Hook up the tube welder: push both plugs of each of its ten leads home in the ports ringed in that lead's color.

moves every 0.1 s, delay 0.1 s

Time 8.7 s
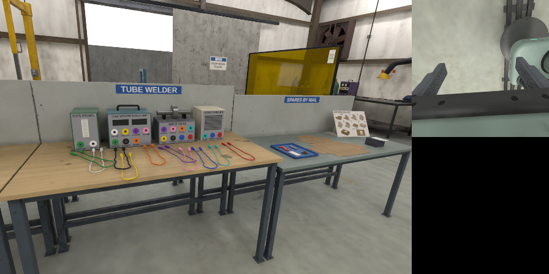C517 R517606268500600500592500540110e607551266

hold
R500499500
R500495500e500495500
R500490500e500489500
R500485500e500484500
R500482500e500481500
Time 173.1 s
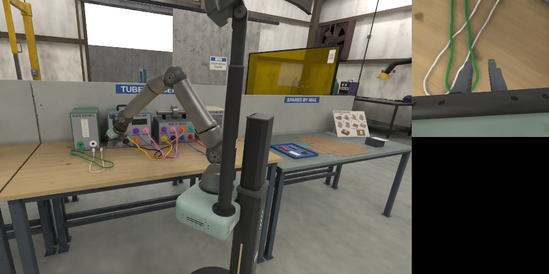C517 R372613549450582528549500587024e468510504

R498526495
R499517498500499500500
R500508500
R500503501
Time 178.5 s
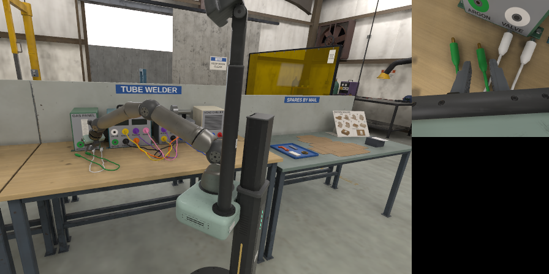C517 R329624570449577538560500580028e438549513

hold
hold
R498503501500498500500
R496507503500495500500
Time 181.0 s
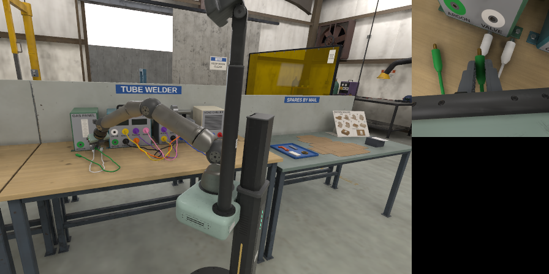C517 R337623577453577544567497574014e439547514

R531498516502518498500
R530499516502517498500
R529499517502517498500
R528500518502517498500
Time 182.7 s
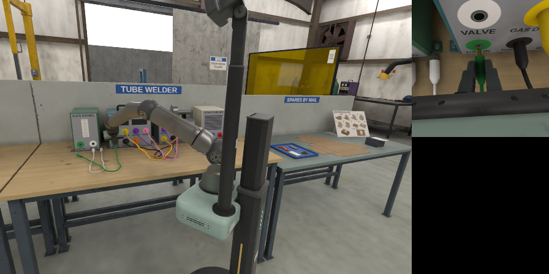C517 R359623599481576562592491539014e437548511

R497501506
R497501508501500500500
R498500509
R499500508
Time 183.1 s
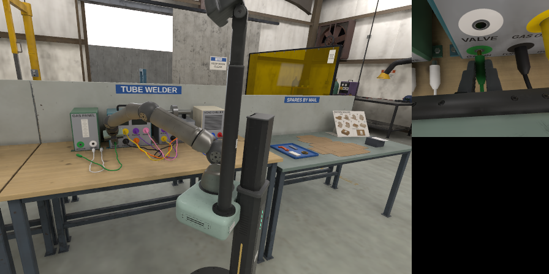C517 R357623601482576562592491538014e437551513

R499500507501500501500
hold
hold
R500500508
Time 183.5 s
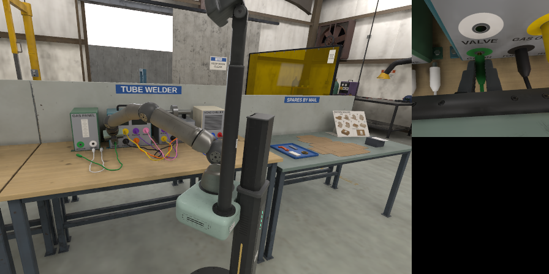C517 R357623602481576562592492538014e437552514

R499500511
R498500514502501501500
R498500516503501501500
R498500516
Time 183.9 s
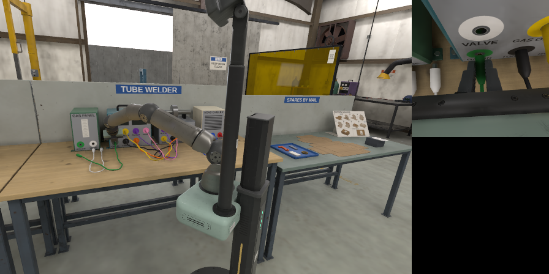C517 R357623603482577562592491537014e437554515

hold
R498500515
hold
hold
R498500516504499502500
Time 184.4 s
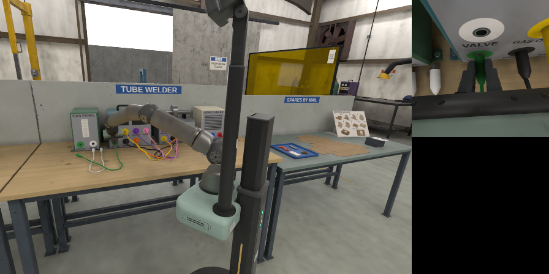C517 R357623603482577562592491537014e437554516

R499500517
hold
hold
R499500515
hold
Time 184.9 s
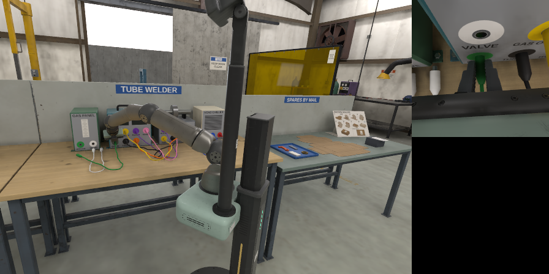C517 R356623604481576562592492538014e437554516

R499500514
R500500508502500501500
R500500502500500500515
R500500501
hold
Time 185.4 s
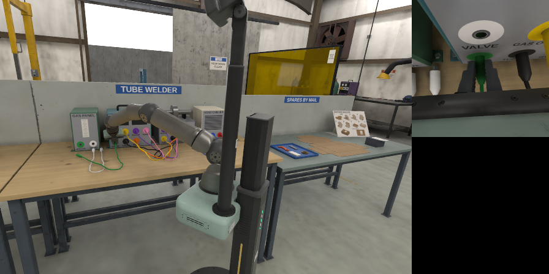C517 R357623604481576562592492539026e437553516

hold
R500499499
R502495496
R503490492
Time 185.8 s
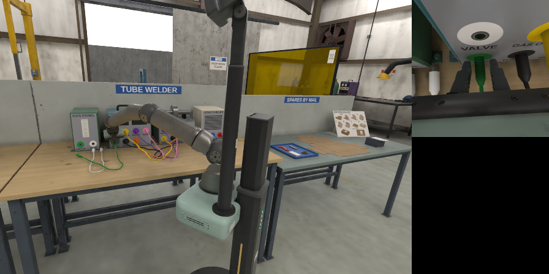C517 R356623604481576562592492538029e437553515

R505482486500498500500
R504476481500495501503
R496474472500490502500
R484480464500486502500
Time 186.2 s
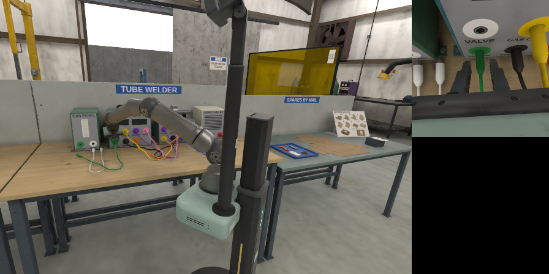C517 R358615597476576561590493544032e441540508

R472492464500484503500
R463503466500483503500
R459509467500483503500
R459511467500483504500
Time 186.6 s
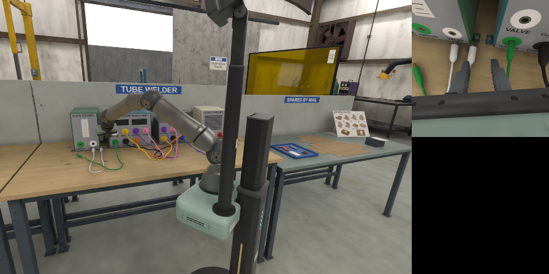C517 R345612581459574553576496564032e442538506

R460514469500483504500
R461516471500483503500
R466518476500486503500
R473518482500491502500
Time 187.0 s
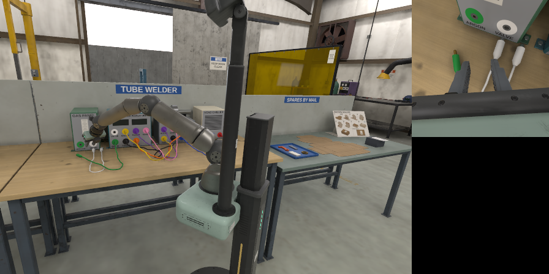C517 R329618568445572542560499580032e439544508

R481515487500495501500
R488510492
R495504497
hold
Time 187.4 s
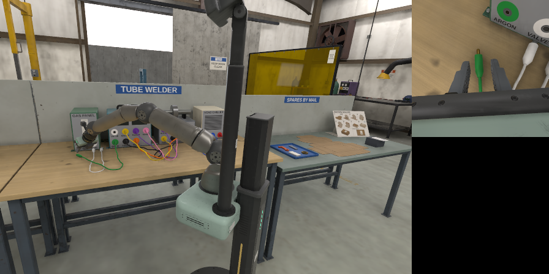C517 R321624562440571537553500585032e435552509

hold
R498503501
R496507502
R494512504
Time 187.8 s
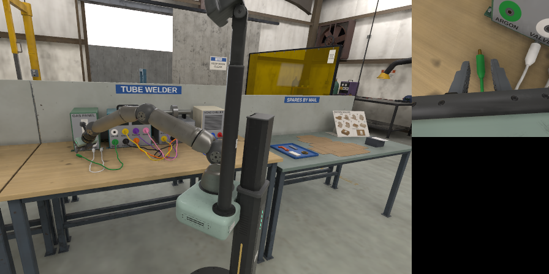C517 R320625562440571537553500585032e435554510

R493515504501501500500
R494515503
R496512501
R499507502
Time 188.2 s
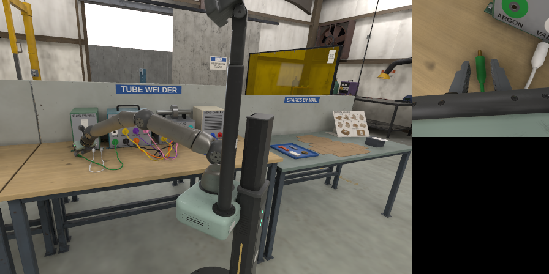C517 R317631563441571538553499585032e432561510

R500504501
hold
hold
R500501500500500500468
hold
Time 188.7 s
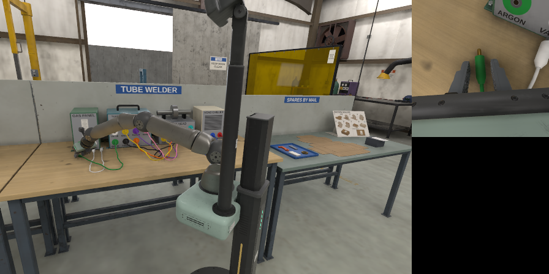C517 R317633564440571538554500584032e432563510

hold
hold
R501498500499500500500
R502492499499501501500
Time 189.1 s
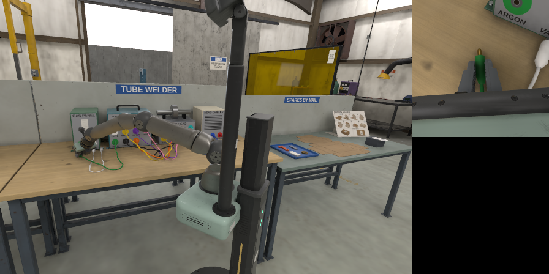C517 R317632564440571538554500584014e432562511

R502487499497503504500
R500487498493507509500
R500489500491510512500
R500489500490510512500
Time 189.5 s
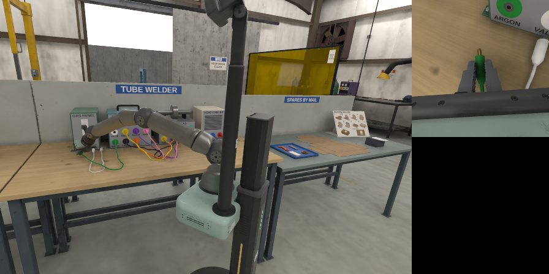C517 R317628564437568537559511580014e433558510

R500490502490510512500
R500491506490510513500
R498494507490510513500
R498496510490510512500
